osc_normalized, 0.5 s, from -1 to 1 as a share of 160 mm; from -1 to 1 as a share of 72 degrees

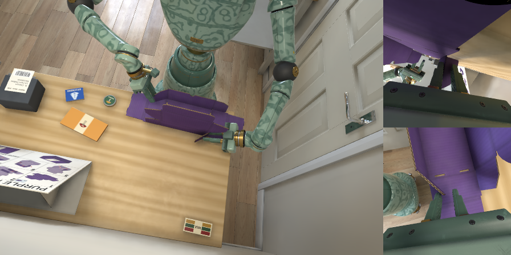R 454 -116 47, 19 48 -86, 98 -1 21, 24. L 558 137 29, 1 -91 -42, 99 6 -11, 17. Base. Camera 933 38 948, -40 3 -92, -21 97 13

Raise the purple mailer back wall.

[0.144, 0.323, 0.045, -0.002, 0.066, 0.019, 0.57, 0.000, 0.000, 0.000, 0.000, 0.000, 0.000, 1.00, 0.000, 0.000, 0.000]
